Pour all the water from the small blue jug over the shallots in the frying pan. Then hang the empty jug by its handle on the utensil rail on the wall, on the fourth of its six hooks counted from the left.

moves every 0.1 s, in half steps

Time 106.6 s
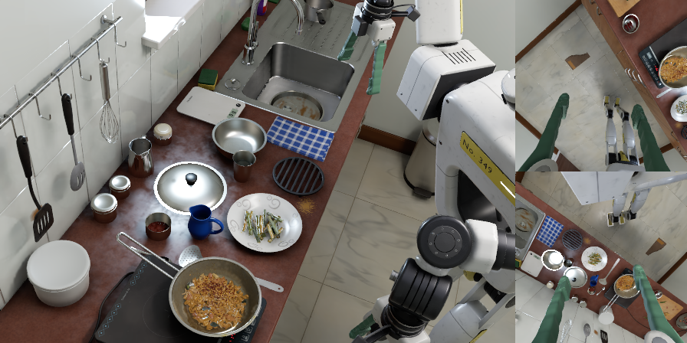C545 R586703544500600500541500409124e624635607 L586744378500600500459500591124e659656377

hold
R500504500 L500504500
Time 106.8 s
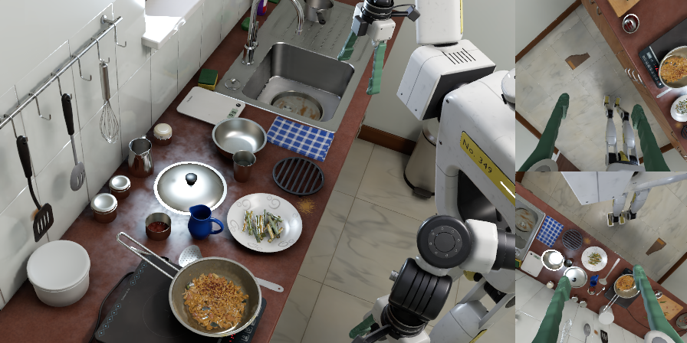C545 R586703544500600500541500409124e624635608 L585744378500600500459500591124e659656377

R498512498e494510498 L498516500e492526484
R496522498500500498500e492522496 L498528500500500498500e486548472
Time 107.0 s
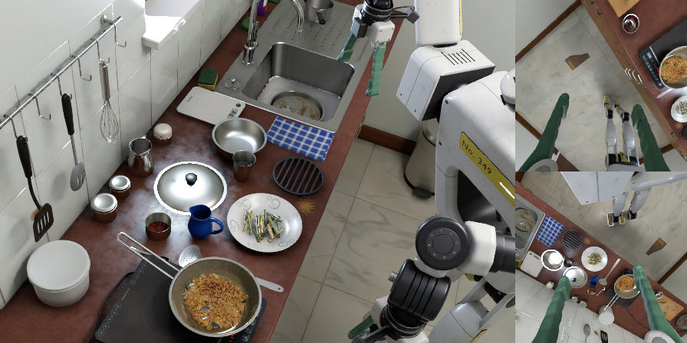C545 R585704544500600500541500409124e623636608 L585745378500600500459500591124e659658375

R496532498e494532494 L500538498e484558468
R496536498e500540496 L498536498e490558470
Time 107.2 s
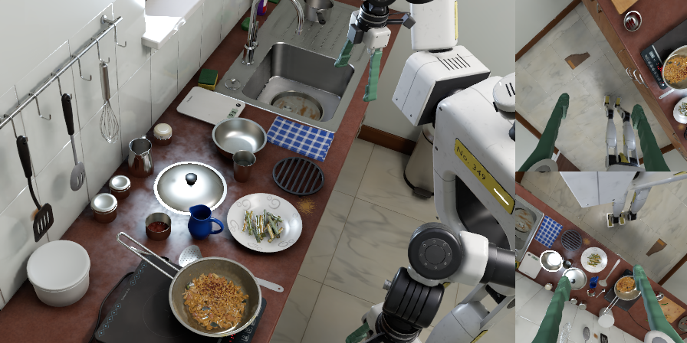C545 R584709543501600500541500409124e622640607 L585751378501600500459500591124e657665372

R500544500500500500500e498546498 L500544500502500500500e492556476
R504550502e496550502 L502550500e494552482
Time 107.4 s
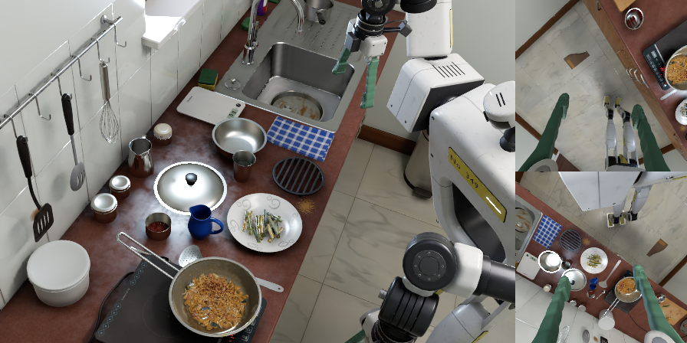C545 R584715543501600500541500409124e621645607 L585757378501600501459500591124e656672368

R502550502500500500500e496550504 L502546502500500500500e498546486
R500548500e498548502 L502544502e498544490
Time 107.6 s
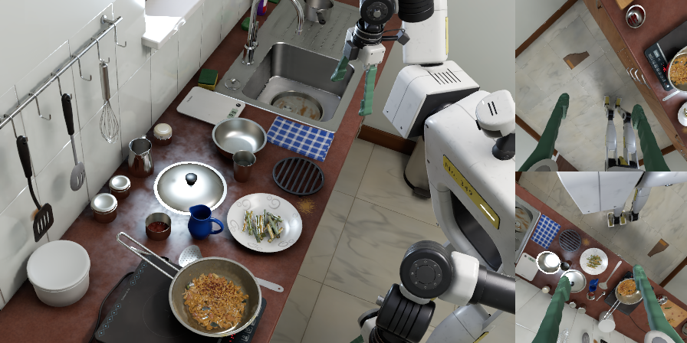C545 R585720543501600500541500409124e621651608 L585762378501600501459500591124e656677367

R500542500e502546500 L500540500e498540492
R502538500e502546500 L500538498e498540494
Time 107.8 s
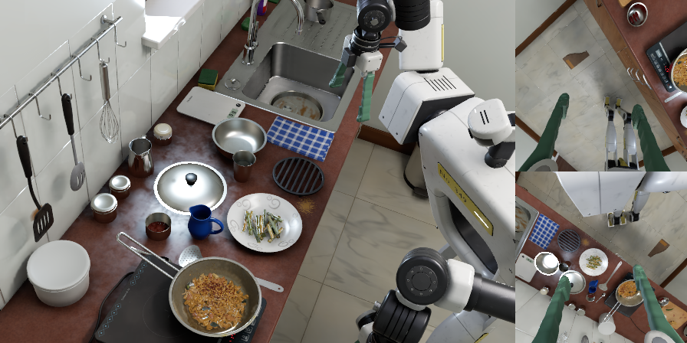C545 R585725543501600500541500409124e621656608 L585766378501600501459500591124e656682366

R502540500e502546500 L500538500e498540494
R502542500e502544502 L500540502e498540494
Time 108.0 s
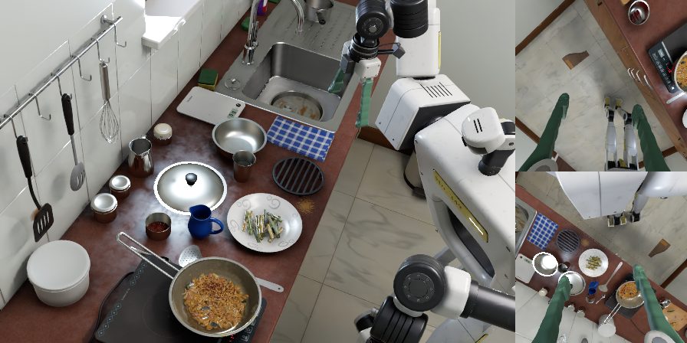C545 R585728543501600500541500409124e621661608 L585770378501600501459500591124e655686365

R500538500e502542502 L500538502e500538494
R500536500500500500500e502540500 L500534500e500538494
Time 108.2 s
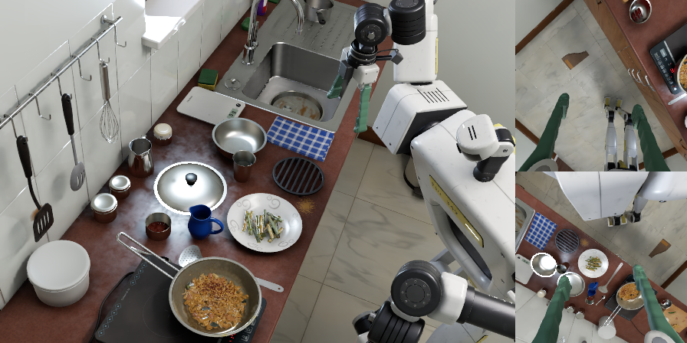C545 R585734543501600500541499409124e621666608 L585775378501600501459500591124e655690364

R500538500e500542502 L500538500e500540494
R502538500e502540500 L500538500e500538494
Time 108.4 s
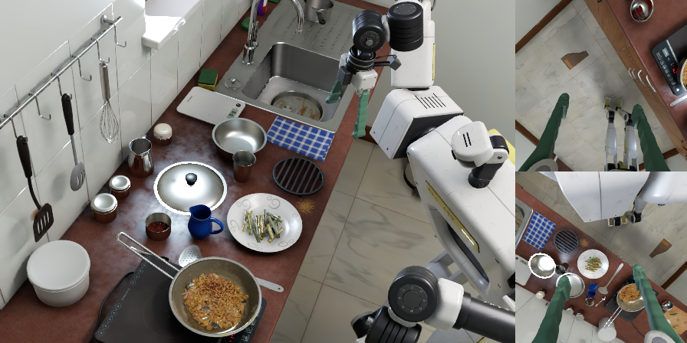C545 R585738543501600500541499409124e621670608 L585779378501600501459500591124e655695364

R500536500e502538500 L500536500e500536496
R500538502e500540502 L500538500e500538494
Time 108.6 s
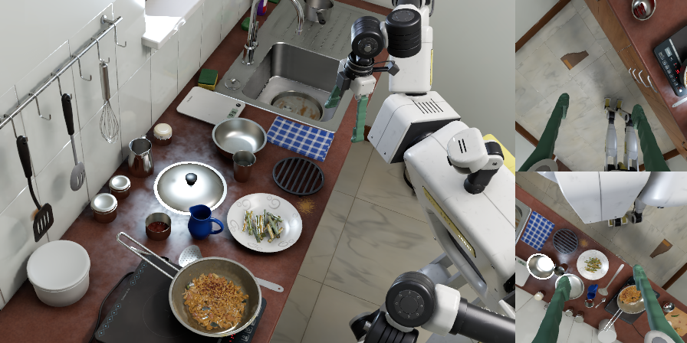C545 R585742543501600500541500409124e621674608 L585783378501600501459500591124e655699363

R500538502e500540500 L500538500e500538494
R500538500e500540500 L500538500e500538494
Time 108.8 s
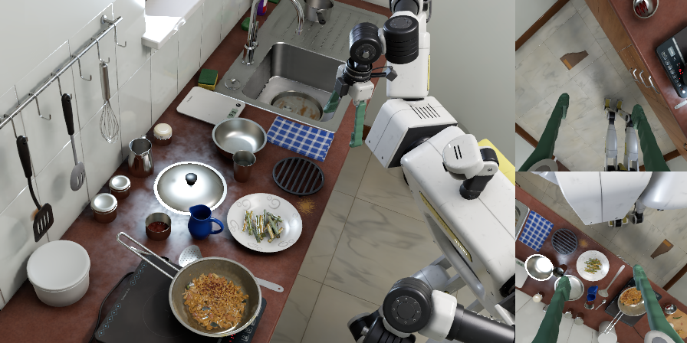C545 R585746544501600500541500409124e621679608 L585787378501600501459500591124e655703362

R500538498e500540502 L500540500e500538494
R500540500e500540502 L500542498e500540492
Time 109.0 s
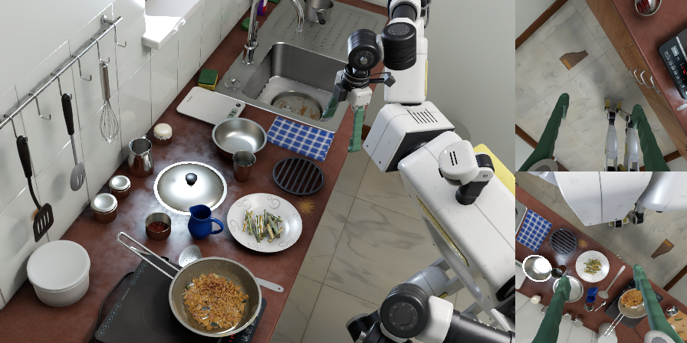C545 R585750543501600500541500409124e621683609 L585791378501600501459500591124e655707362

R500538500e500540502 L500542498e496542494
R500540500e500540502 L498548500500500498500e492544494
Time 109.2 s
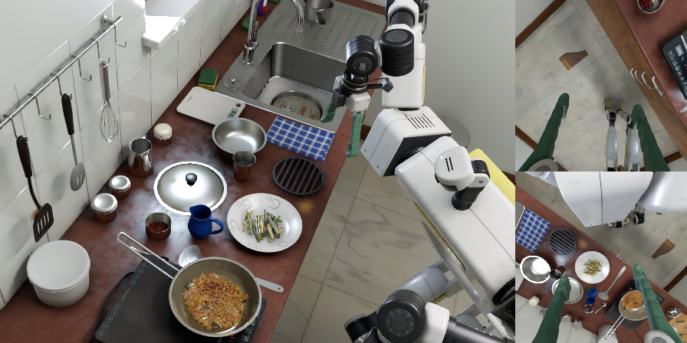C545 R585754543501600500541500409124e621688609 L585795378501600501459500591124e655712361

R500542500500500502500e500542504 L496554500e488546494
R500542500e500542504 L496556498502500496500e488548494
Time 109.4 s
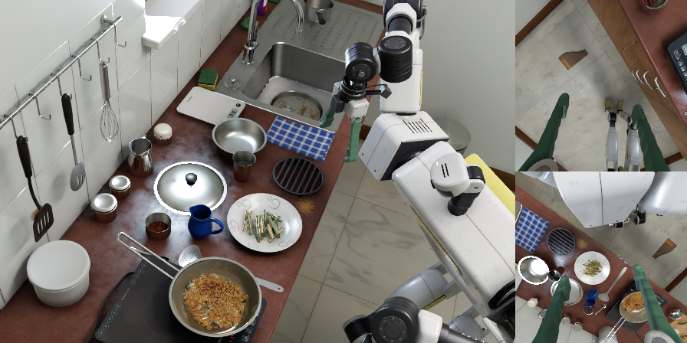C545 R585760543500600500541500409124e621692609 L585803378502600501459500591124e653717360

R502540500e500542504 L496554498502500496500e486548494
R502538500e502540502 L496550498502500496500e488546494
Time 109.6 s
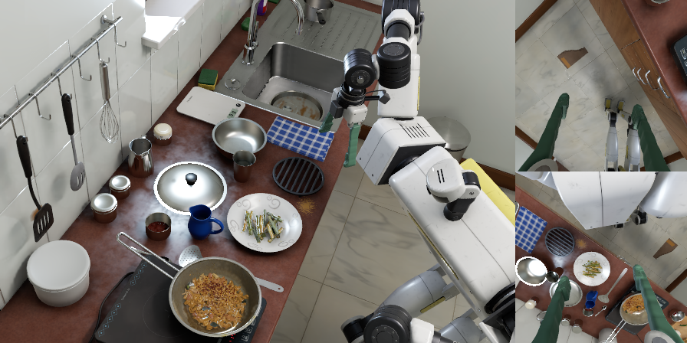C545 R585764543500600500541500409124e621697610 L584809378504600502459500591124e652722360

R500532500e508536496 L498542498e490540496
R500522502e512528492 L498532498e494532498
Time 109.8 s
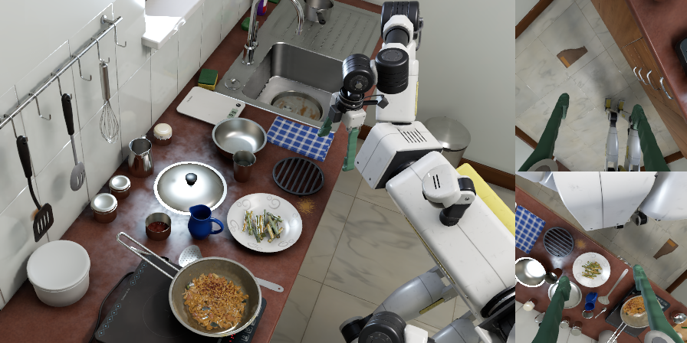C545 R585767543500600500541500409124e622701609 L584812377505600502459500591124e651727359

R502512502e510516496 L500518500
Re506506500
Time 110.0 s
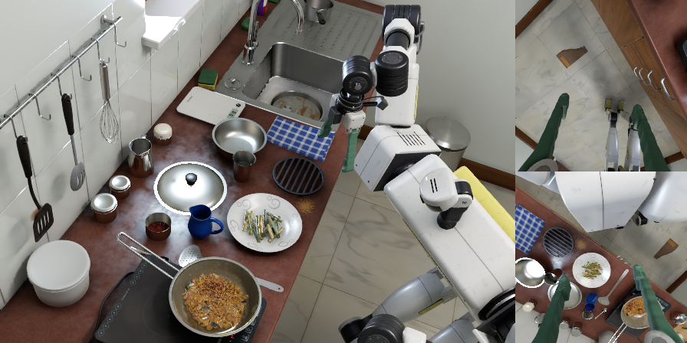C545 R585768544500600500541500409124e623703609 L584814377505600502459500591124e650729359

hold
hold
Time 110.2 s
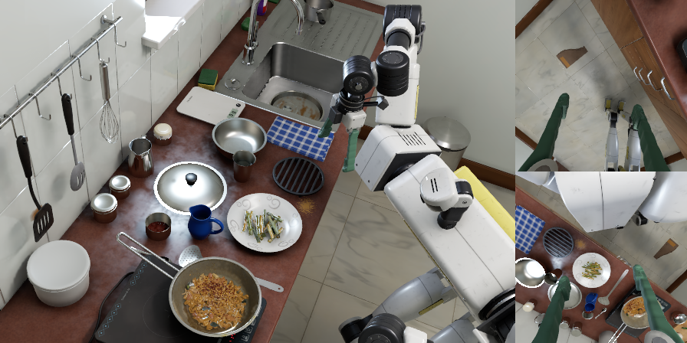C545 R586768544500600500541500409124e624703609 L584814378505600502459500591124e651729359

hold
R496502498500496500500e504500502
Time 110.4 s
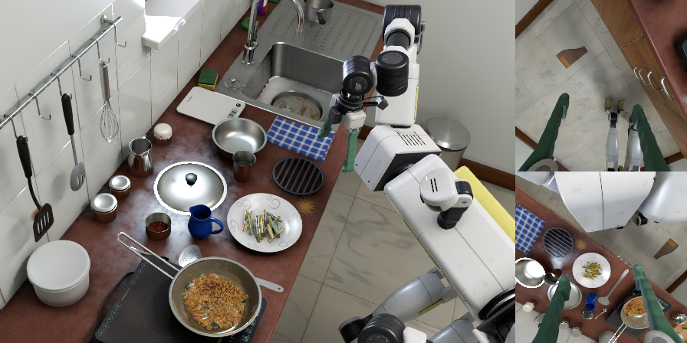C545 R586768544500600500541500409124e624703609 L584814377505600502459500591124e650729359

R494504500498492500500e506500504 L500502500
R490506502496484500500e500506508
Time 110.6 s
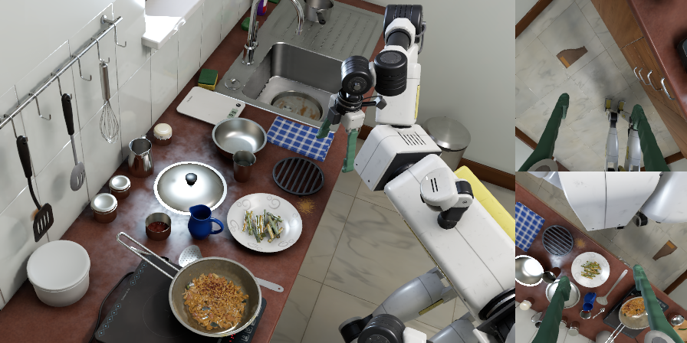C545 R585768544500600499545499411124e624703609 L584814377505600502459500591124e650729359

R482510502494476500500
R474514502494468500500
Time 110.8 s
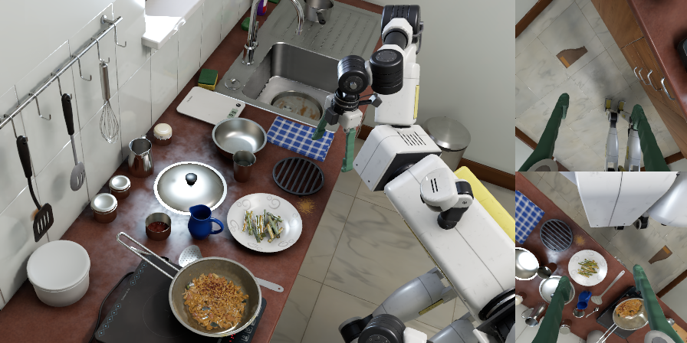C545 R583769544500600497551497414124e623704610 L584815377505600502459500591124e650729359

R466516502492460500497
R460518504490452502500
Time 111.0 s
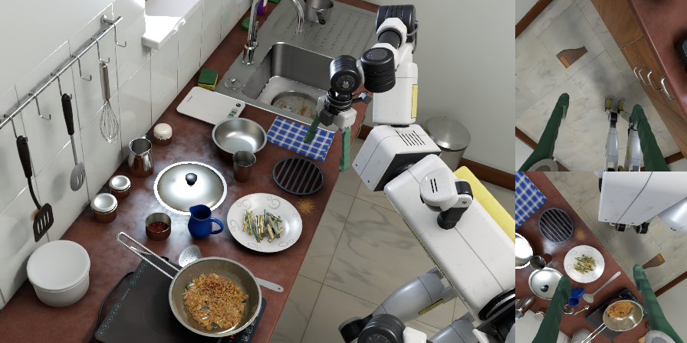C545 R578771544501600493567494426122e621706612 L584814377505600502459500591124e650729359

R452522506488442504496
R444524509486434504500
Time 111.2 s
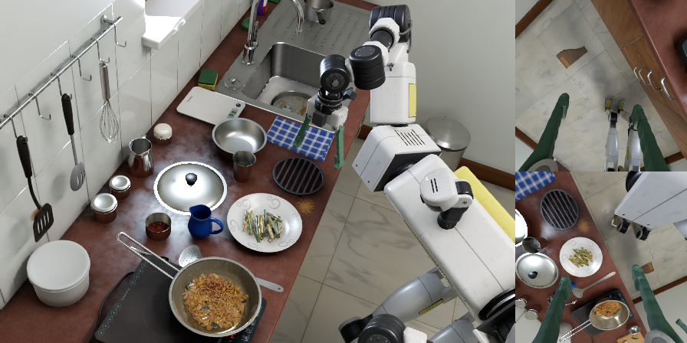C545 R573774545502599489583492444120e618708614 L584814377505600502459500591124e650729359

R438526509484430506500
R434528509484428510500
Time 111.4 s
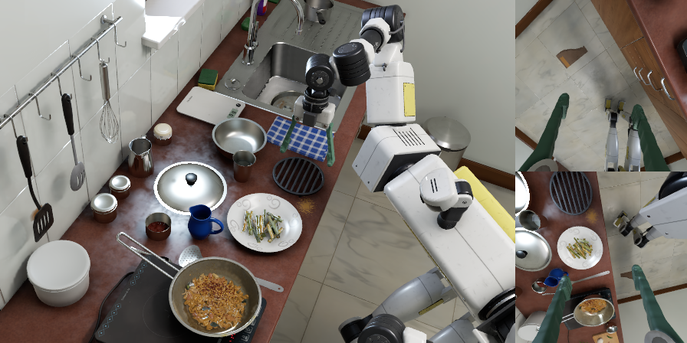C545 R566777546504598483595491469120e614710617 L584815377505600502459500591124e650729359

R432530509482428514497
R432528509482428516500
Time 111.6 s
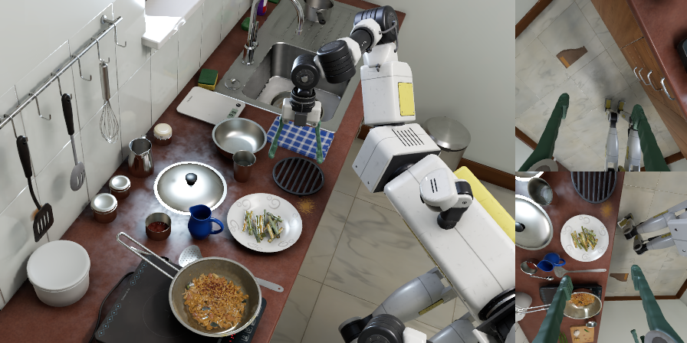C545 R560779547504598479599493490117e610713619 L584815377505600502459500591124e650729359

R432530511482426516500
R430530511482428518500
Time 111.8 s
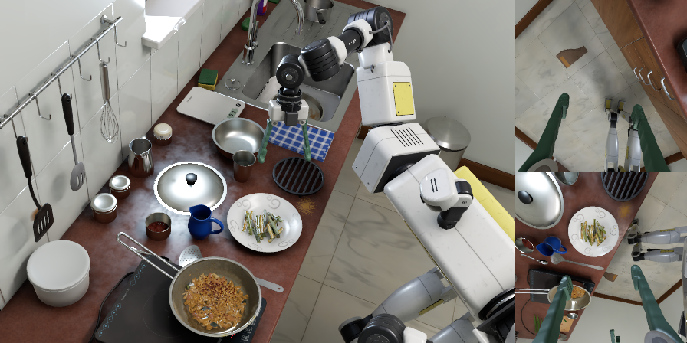C545 R553782548506596473598499518117e606715620 L584814378505600502459500591124e650729359

R430530511482428522497
R430530511480430524500
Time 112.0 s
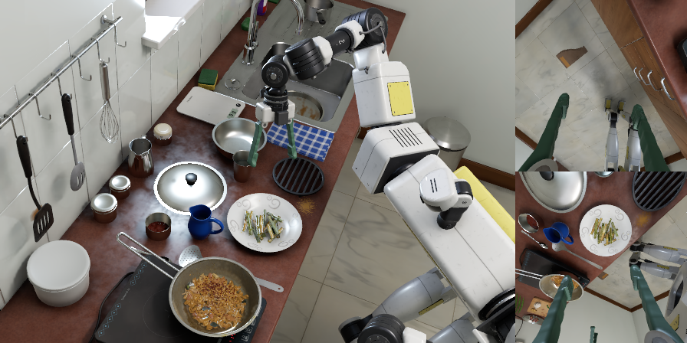C545 R543787549507594467586511550114e602717620 L584815377505600502459500591124e650729359

R432530511480430526500
R432532511480430528500
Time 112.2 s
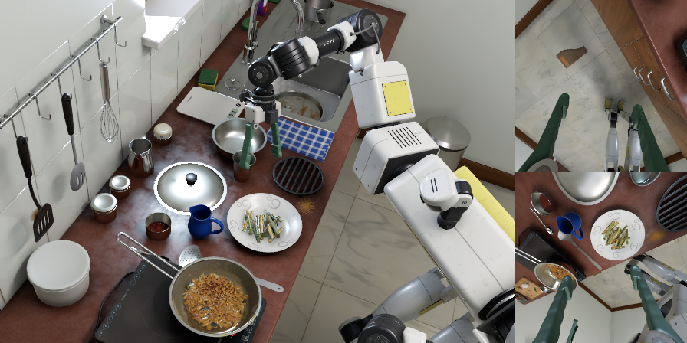C545 R536790551508592462568523569114e599719620 L584815378505600502459500591124e650729359

R434532509478432528496
R436534507478434530500
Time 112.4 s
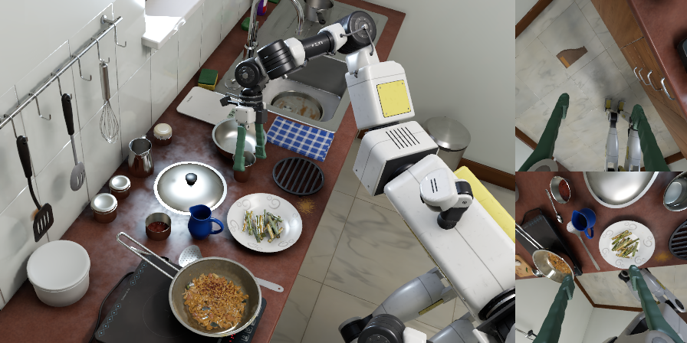C545 R530793551509590458552532579110e595721620 L584815377505600502459500591124e650729359

R438534509478434534500
R440534509478434536500
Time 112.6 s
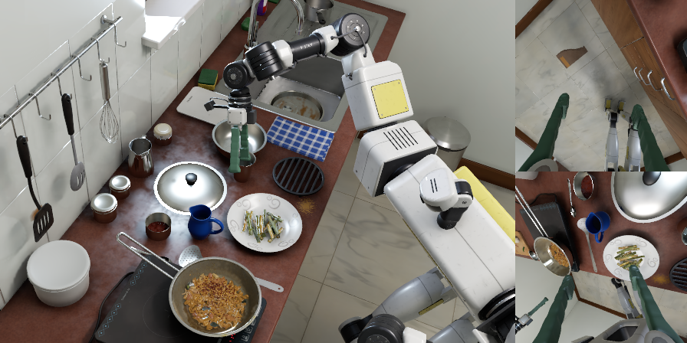C545 R522798552510587451519546587110e591723619 L584815377505600502459500591124e650729359

R442536507478436536497
R444538505476438538500
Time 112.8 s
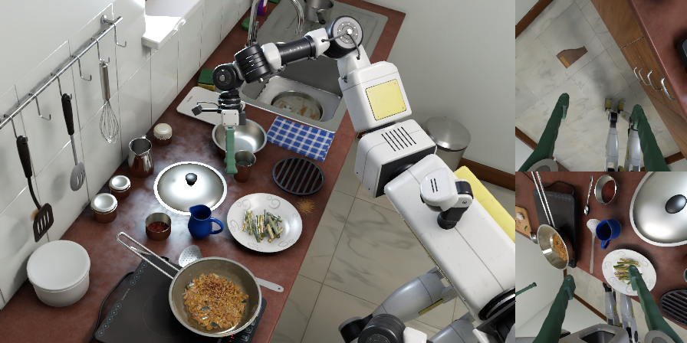C545 R515802553511584447491554584107e586724618 L584815377505600502459500591124e650729359

R448538504476440540500
R452540504476440542500
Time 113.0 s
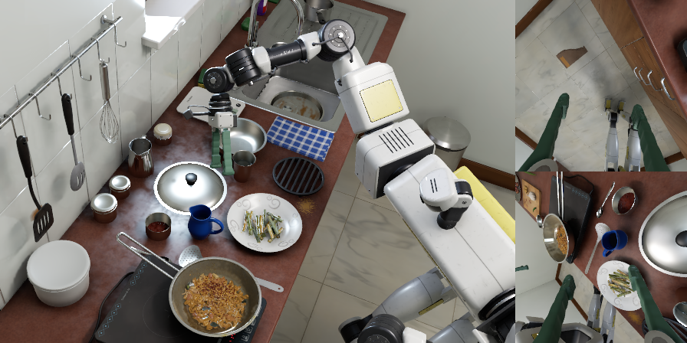C545 R511805553511582443471557576107e582727618 L584815377505600502459500591124e650729359

R456542502476442542497
R460544500476444544500
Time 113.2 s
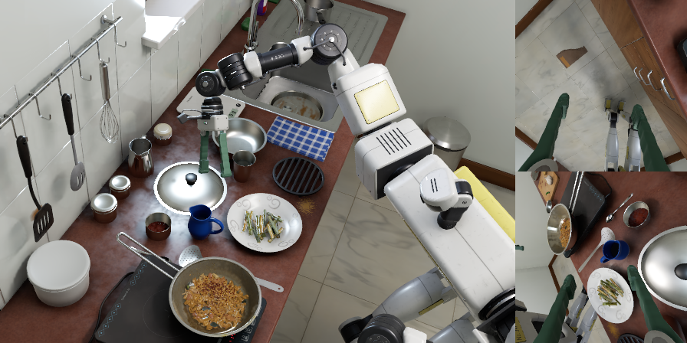C545 R506809554512578439446557562104e578731617 L584815378505600502459500591124e650729359

R464544498474444546500
R470546496474446548500
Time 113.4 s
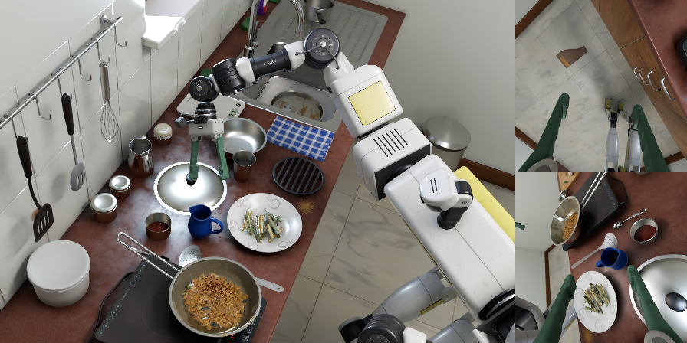C545 R502814554513574434425551542104e574735617 L584815377505600502459500591124e650729359

R474546496474448548500
R480544496476454544500
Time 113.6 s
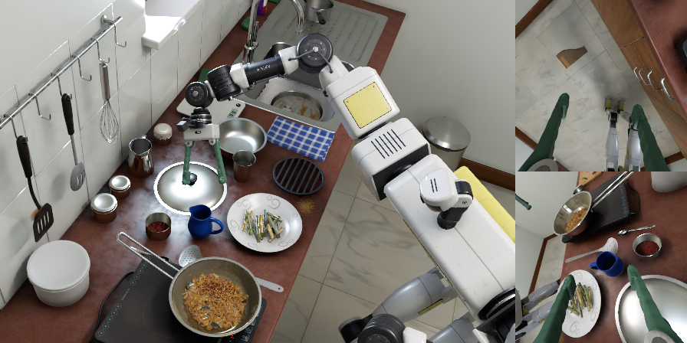C545 R499821553514569429408535516104e570740617 L584815378505600502459500591124e650729359

R486542494478460542497
R492536492480466538500
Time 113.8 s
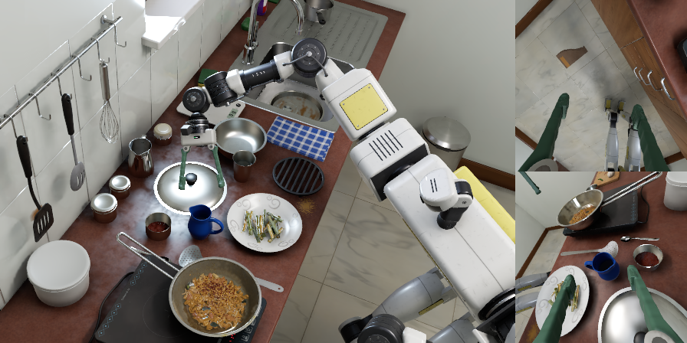C545 R497825552515566426402521499104e568744618 L584815377505600502459500591124e650729359

R496530494484472532500
R498524494488478524500
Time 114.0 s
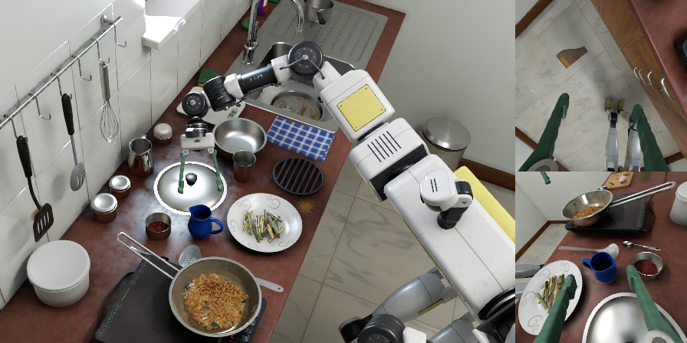C545 R497828552515564424401510488101e566748618 L584815378505600502459500591124e650729359

R500520494490484518500
R500514496492490514500
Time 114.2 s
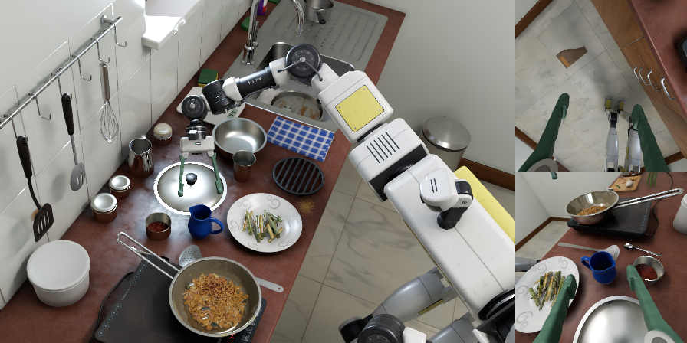C545 R497830551515562423401504484101e565750618 L584815377505600502459500591124e650729359

R500508500496494508500
R502504500
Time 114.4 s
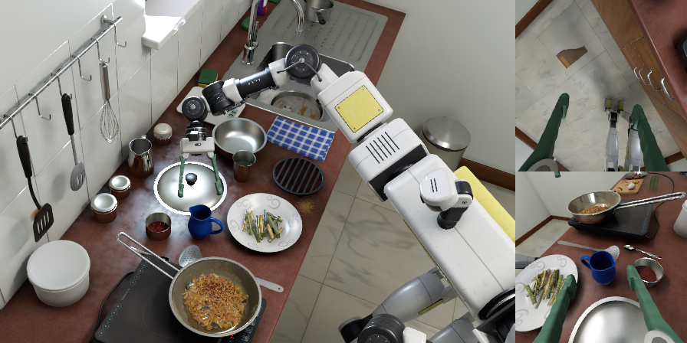C545 R497831551515562423402500481101e565751619 L584815378505600502459500591124e650729359

hold
R500500500500500500500
hold
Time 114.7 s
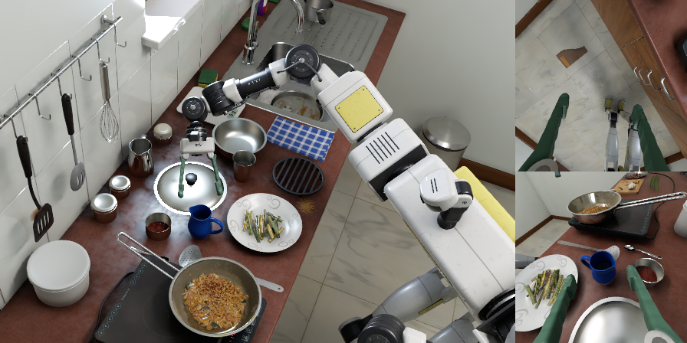C545 R497831551515562423402500481101e565751619 L584815377505600502459500591124e650729359

R500502500
R500508496
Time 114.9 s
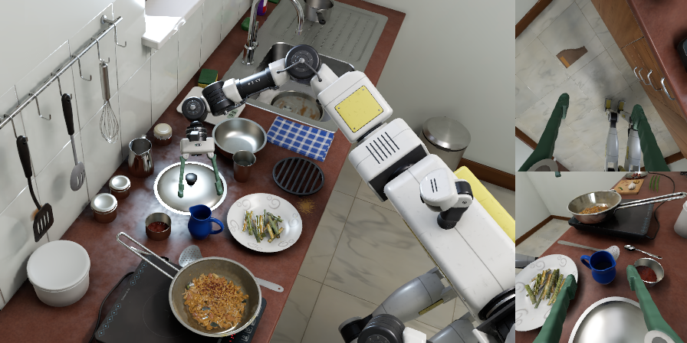C545 R497831551515562423402500481101e565751618 L584815377505600502459500591124e650729359

R500518490
R500532482
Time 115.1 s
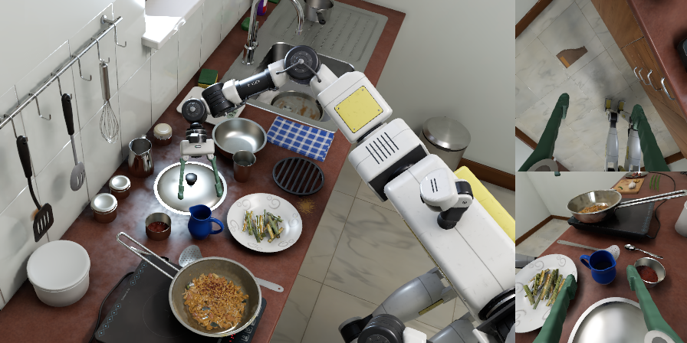C545 R497833550515562423402500481101e564752618 L584815377505600502459500591124e650729359

R500546476
R502554472
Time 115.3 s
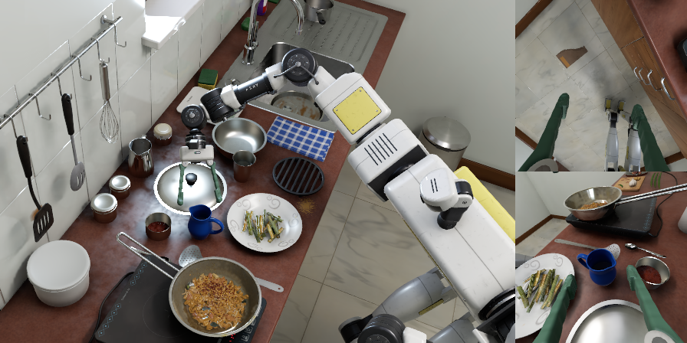C545 R497838547516562423402501481101e562754617 L584815377505600502459500591124e650729359

R502554470500502502497
R504546470
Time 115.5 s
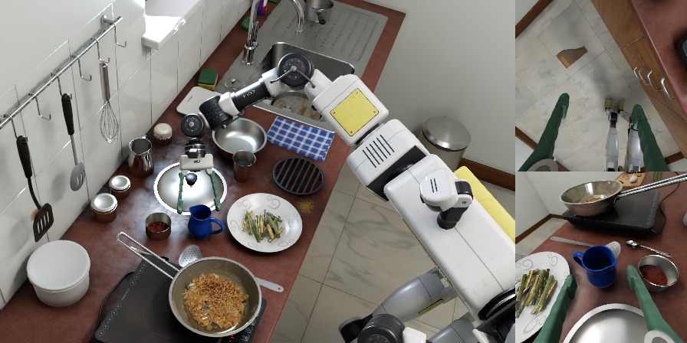C545 R497844544515562423402500481101e560756615 L584815378505600502459500591124e650729359

R506536470
R504530474
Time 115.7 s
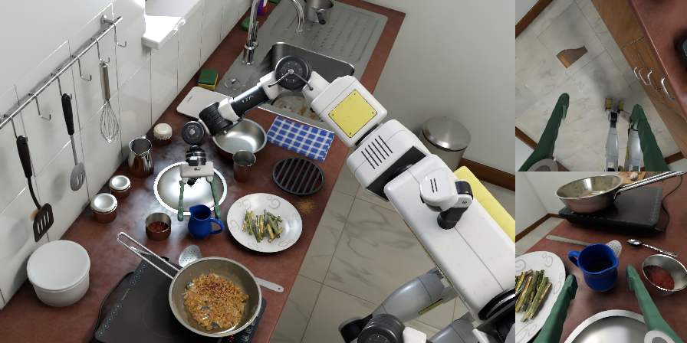C545 R498847542515562423402500481098e558758614 L584815378505600502459500591124e650729359

R504524478
R504518482
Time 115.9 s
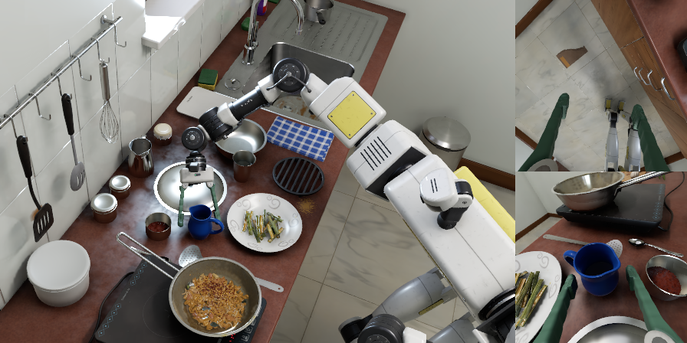C545 R498851538515562423402500481098e557759613 L584815377505600502459500591124e650729359

R504510488
hold
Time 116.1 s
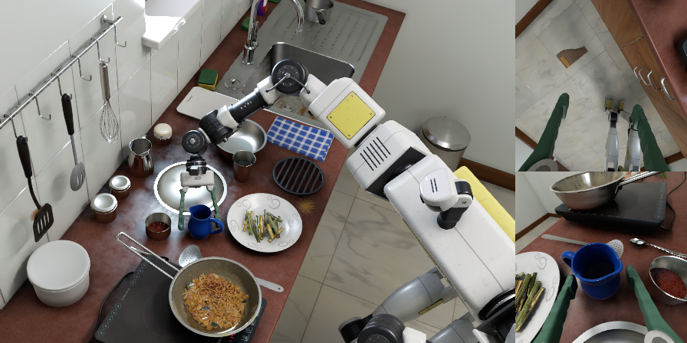C545 R499852537515562423402500481098e556759612 L584815377505600502459500591124e650729359

R500500500
R500500500500500500460
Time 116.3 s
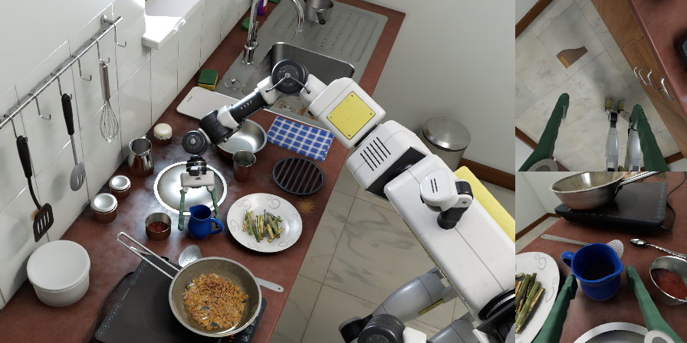C545 R499852537515562423402500481098e556759612 L584815377505600502459500591124e650729359

R500500500500500500460
R500500500500500500460
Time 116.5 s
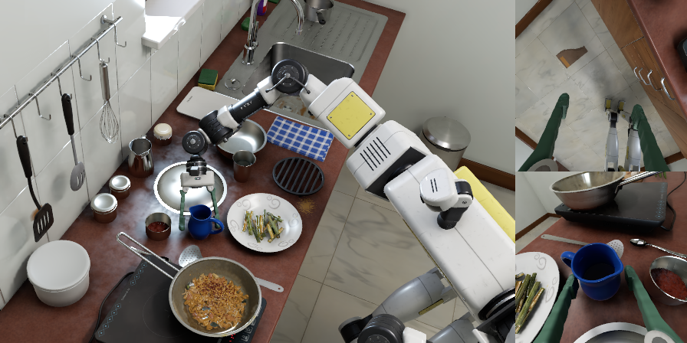C545 R499852537515562423402500481093e556759612 L584815377505600502459500591124e650729359

R500500500500500500460
R500500500500500500460
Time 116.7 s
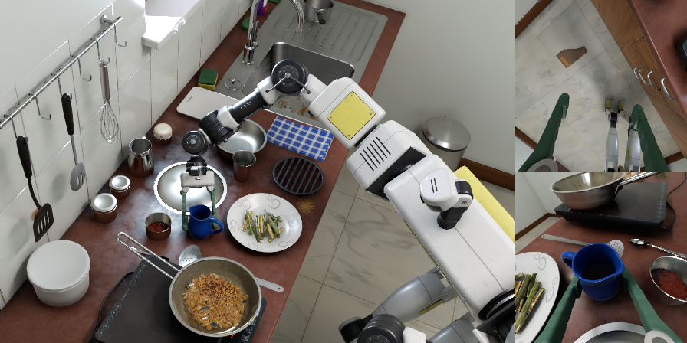C545 R499852537514562423402500481072e556759612 L584815377505600502459500591124e650729359

R498500500500500500490
R498500500500500500490
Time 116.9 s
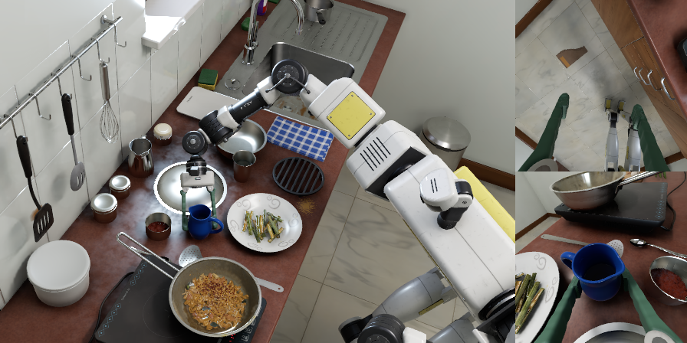C545 R499852537514562423402500481072e556759612 L584815377505600502459500591124e650729359

R500500500500500500490
R500498500
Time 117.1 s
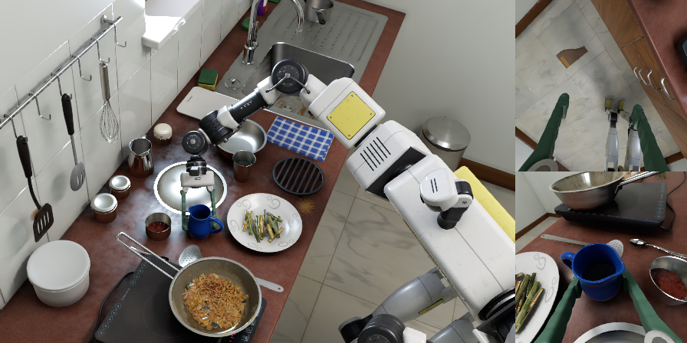C545 R499852537514562423402499481072e556759612 L584815377505600502459500591124e650729359

R500484500
R500464500
